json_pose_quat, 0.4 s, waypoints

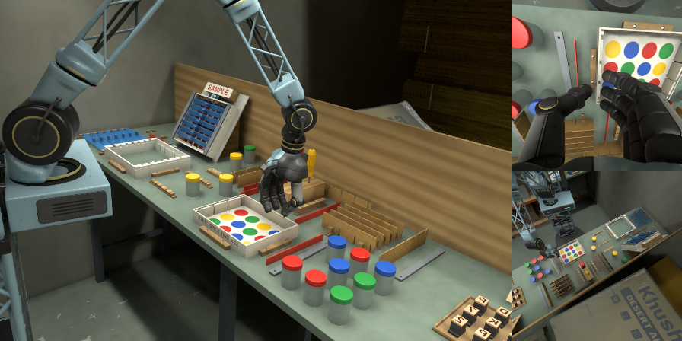R 629 -123 143, -2 12 -99, -19 97 12, 14, tips 0 -20 176, 30 18 178, 0 18 178, -30 18 178. Base. Camera 17 -1020 672, 47 80 -37, 87 -48 6
{"arm": {"position": [0.629, -0.123, 0.143], "rotation": [0.006, 0.095, -0.994, -0.058], "gripper": 0.014, "thumb": [0.000, -0.020, 0.176], "index": [0.030, 0.018, 0.178], "middle": [0.000, 0.018, 0.178], "ring": [-0.030, 0.018, 0.178]}, "base": [0.000, 0.000, 0.000]}

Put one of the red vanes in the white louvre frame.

{"arm": {"position": [0.638, -0.164, 0.117], "rotation": [0.004, 0.103, -0.993, -0.065], "gripper": 0.015, "thumb": [0.000, -0.020, 0.175]}}
